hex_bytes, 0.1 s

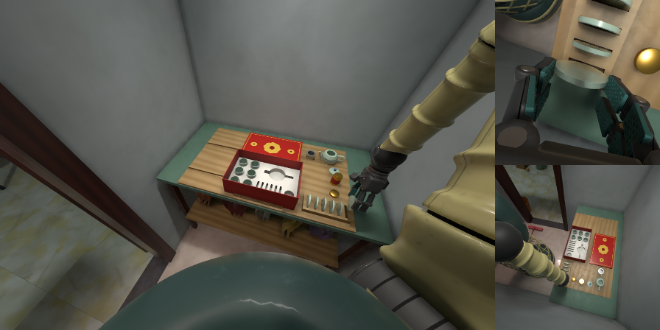R 459 603 365, -6 98 -17, 30 18 94, 62. Base. Head -14 47. Camera 732, 0 73 69, 100 0 0

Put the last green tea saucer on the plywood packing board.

7EB81587C800800800895800800800800800
